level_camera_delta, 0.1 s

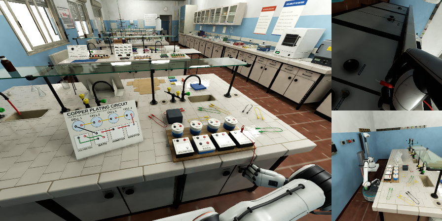R 554 814 456, -18 40 90, -98 -4 -18, 5, tips 24 47 155, 26 84 157, 9 62 97, -14 57 86, -30 57 78. Base. Camera 1599, 0 58 81, 100 0 0

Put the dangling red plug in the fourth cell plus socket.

R500500500500500500501t500500500i500503500m499500506r500500503l500499502 B500500500
